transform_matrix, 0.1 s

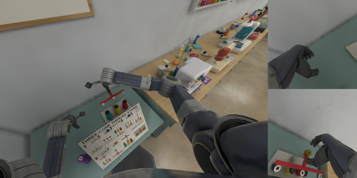R 543 112 319, 1 1 -100, 94 34 1, 50, tips 15 15 124, 24 79 126, 6 79 125, -10 40 66, -21 39 59. L 369 351 188, 0 0 -100, -82 -57 0, 50, tips 15 -15 124, 21 -79 126, 4 -79 125, -12 -80 122, -27 -82 109. Base. Camera 108 -11 823, 61 -10 -78, -16 -99 0
right matrix: -0.338 0.941 0.010 0.543 0.941 0.338 0.009 0.112 0.005 0.013 -1.000 0.319; gripper: 0.050; thumb: 0.015 0.015 0.124; index: 0.024 0.079 0.126; middle: 0.006 0.079 0.125; ring: -0.010 0.040 0.066; little: -0.021 0.039 0.059
left matrix: 0.572 -0.821 -0.002 0.369 -0.821 -0.572 -0.004 0.351 0.002 0.004 -1.000 0.188; gripper: 0.050; thumb: 0.015 -0.015 0.124; index: 0.021 -0.079 0.126; middle: 0.004 -0.079 0.125; ring: -0.012 -0.080 0.122; little: -0.027 -0.082 0.109
base: 0.000 0.000 0.000

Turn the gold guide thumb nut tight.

right matrix: -0.325 0.946 0.009 0.540 0.946 0.325 0.007 0.098 0.004 0.011 -1.000 0.343; thumb: 0.015 0.014 0.124; index: 0.024 0.080 0.126; middle: 0.006 0.080 0.125; ring: -0.010 0.040 0.065
left matrix: 0.572 -0.821 -0.002 0.369 -0.821 -0.572 -0.004 0.351 0.002 0.003 -1.000 0.187; thumb: 0.015 -0.014 0.124
